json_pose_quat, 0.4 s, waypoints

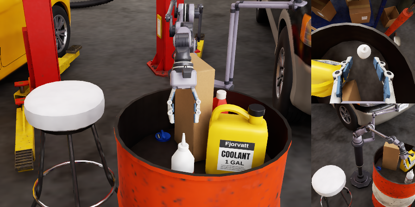R 634 369 1063, 40 29 -87, 59 -80 0, 60. Camera 1566 909 1672, -73 -51 -46, -57 82 0
{"arm": {"position": [0.634, 0.369, 1.063], "rotation": [0.079, -0.917, -0.303, -0.245], "gripper": 0.060}}

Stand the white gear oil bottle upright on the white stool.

{"arm": {"position": [0.635, 0.362, 1.059], "rotation": [0.100, -0.906, -0.331, -0.243], "gripper": 0.097}}
